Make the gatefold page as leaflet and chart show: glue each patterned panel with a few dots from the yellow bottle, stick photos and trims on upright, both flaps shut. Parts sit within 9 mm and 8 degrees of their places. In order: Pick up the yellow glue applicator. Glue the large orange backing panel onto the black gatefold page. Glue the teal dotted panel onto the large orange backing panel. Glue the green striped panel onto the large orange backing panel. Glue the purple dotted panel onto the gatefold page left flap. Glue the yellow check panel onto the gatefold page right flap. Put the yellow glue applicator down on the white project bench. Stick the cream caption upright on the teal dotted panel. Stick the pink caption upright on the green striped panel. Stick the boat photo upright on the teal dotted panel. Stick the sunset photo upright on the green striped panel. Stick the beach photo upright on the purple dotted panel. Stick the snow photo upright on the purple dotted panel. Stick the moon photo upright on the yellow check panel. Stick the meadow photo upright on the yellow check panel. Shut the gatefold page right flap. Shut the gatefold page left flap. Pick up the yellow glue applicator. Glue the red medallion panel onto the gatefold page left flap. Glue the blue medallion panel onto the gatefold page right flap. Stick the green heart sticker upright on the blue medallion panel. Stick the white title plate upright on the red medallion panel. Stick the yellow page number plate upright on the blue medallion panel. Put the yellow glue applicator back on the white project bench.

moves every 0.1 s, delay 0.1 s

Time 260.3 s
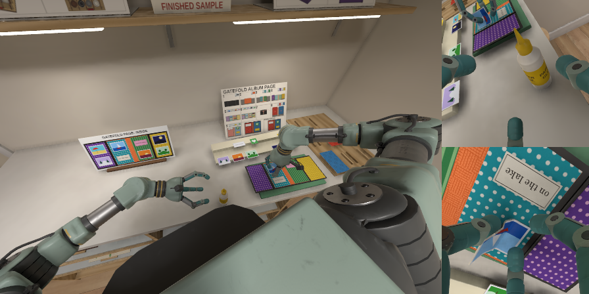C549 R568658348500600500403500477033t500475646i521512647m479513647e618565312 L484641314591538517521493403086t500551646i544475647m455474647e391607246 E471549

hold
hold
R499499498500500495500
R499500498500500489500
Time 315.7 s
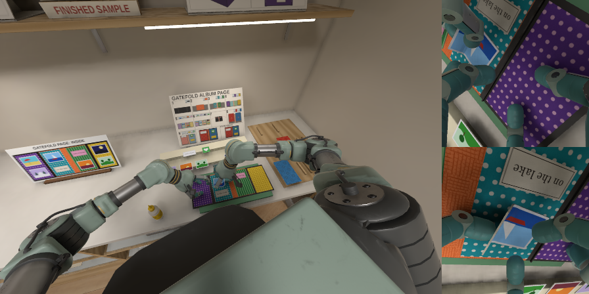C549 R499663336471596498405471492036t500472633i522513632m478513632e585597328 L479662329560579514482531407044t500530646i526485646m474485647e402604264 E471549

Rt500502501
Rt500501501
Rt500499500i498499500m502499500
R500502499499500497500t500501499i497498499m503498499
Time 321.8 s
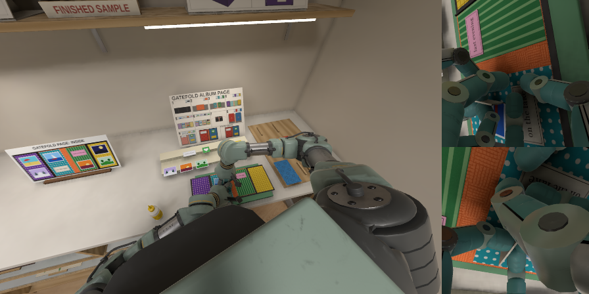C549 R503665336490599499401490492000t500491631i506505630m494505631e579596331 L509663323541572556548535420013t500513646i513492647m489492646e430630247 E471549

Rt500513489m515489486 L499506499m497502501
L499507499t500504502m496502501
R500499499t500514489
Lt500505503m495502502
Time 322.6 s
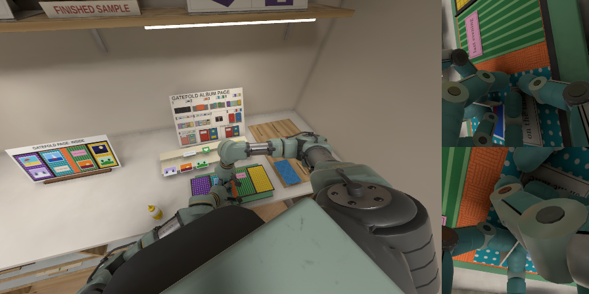C549 R503665336490599499401490492000t500491631i505505631m494505631e578596332 L510663323542571557548535420012t500512645i513492647m489491646e430631247 E471549

Lt500508504m492503502
hold
Lt500509504m491504502
hold
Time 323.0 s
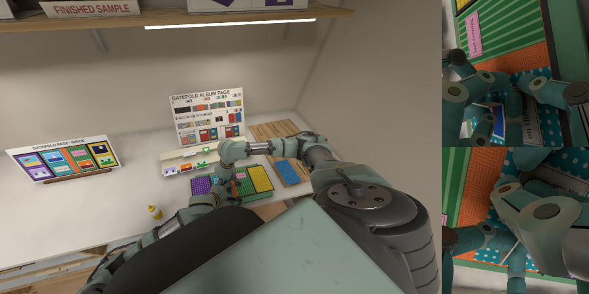C549 R503664336490599499401490492000t500491631i505505631m494505631e578596331 L509663323542571557548535420012t500513646i513492647m489492646e430630247 E471549

Lt500510504
Lt500510504m490503502
Lt500511504
R500498499
R500497499 Lm489503503
R499496499 Lt500511504
R499495499
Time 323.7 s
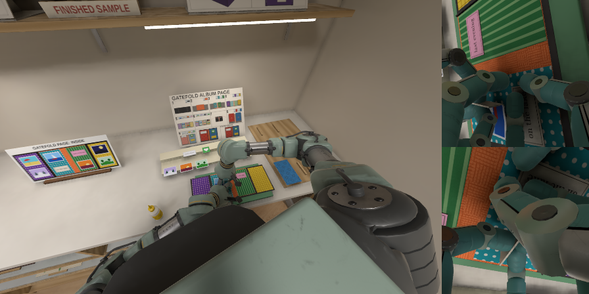C549 R503664336490599499401490492000t500491631i505505631m494505631e578596332 L509663323542571557548535420012t500514646i513492647m489493646e430630247 E471549

R498495499 Lt500512505m488502504
R498495499
R498495499m516489484
R497495498
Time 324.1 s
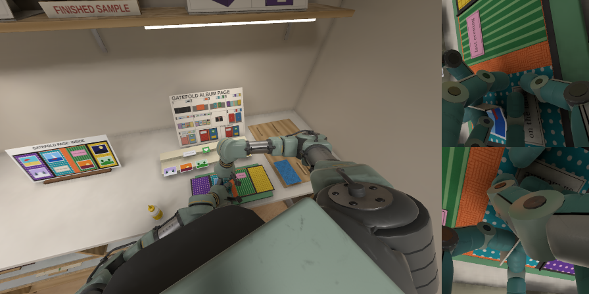C549 R502662336490599499401490492000t500491631i505505631m494505631e578595332 L509662323542571557548536420013t500514646i513492647m488494646e430630247 E471549

R498496499 Lm487501504
hold
Lt500512505
R500499499 Lm486500504
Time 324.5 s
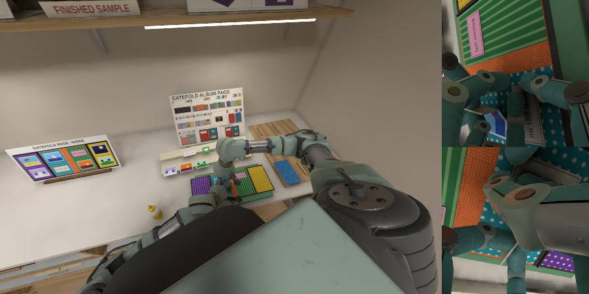C549 R502662336490599499401490492000t500491631i505505631m494505631e577595333 L509662323542571557548536420013t500514647i513492647m488494646e430630247 E471549

Lt500513504
hold
Lm486500504
Lm485499504
Lt500512504
hold
R499499498
Lm484498504
Lt500511504
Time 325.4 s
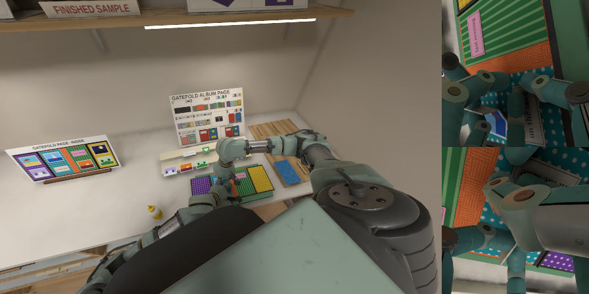C549 R502662336490599499401490492000t500491631i505505631m494505631e577595333 L509662323542571557548536420013t500515646i513492647m488494646e430630247 E471549

Lm484497505
Lm484497505
hold
Lm483497505
R498497498 Lt500511504
R498496498
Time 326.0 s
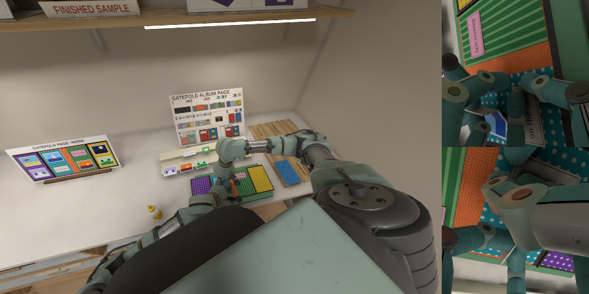C549 R502661336490599499401490492000t500491631i505505631m494505631e577595333 L509662323542571557548536420013t500515646i513492647m488494646e430630247 E471549

R498495498 Lm483496506
Lt500510504
R499497499 Lm482496506
Lm482495506
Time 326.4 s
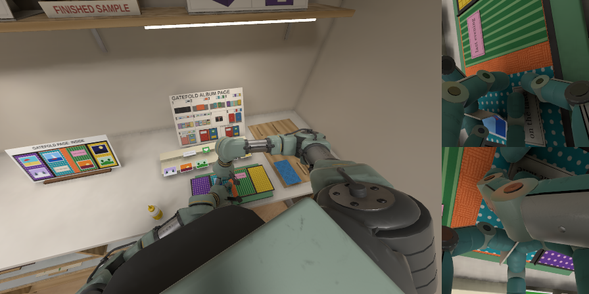C549 R501661336490599499401490492000t500491631i505505631m494505631e577594333 L510662323542571557548536420013t500515646i513492647m488494646e430630247 E471549

hold
hold
Lm481495506
hold
Lm481494506
Lt500509504
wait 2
R500497499 Lm480494506
R499496499
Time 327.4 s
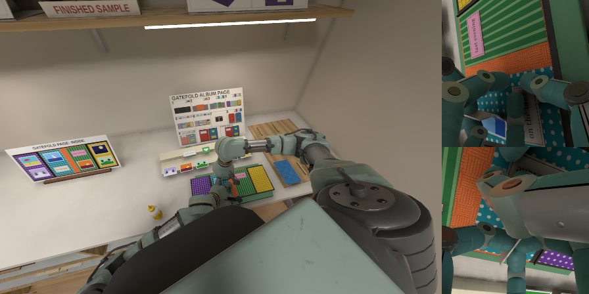C549 R501661336490599499401490492000t500491631i505505631m494505631e577594333 L510662323542571557548536420013t500514646i513492647m488493646e430630247 E471549

Lt500510503
R499496499 Lm480494506
hold
hold
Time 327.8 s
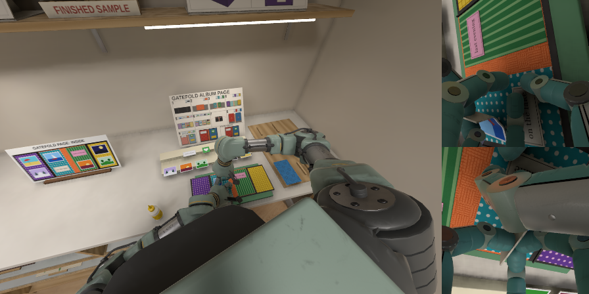C549 R501660336490599499401490492000t500491631i505505631m494505631e576594334 L509662323542571557548536420014t500515646i513492647m487493646e430631247 E471549

Lt500509503m480494506
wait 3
Lm479494507
hold
Lt500508504
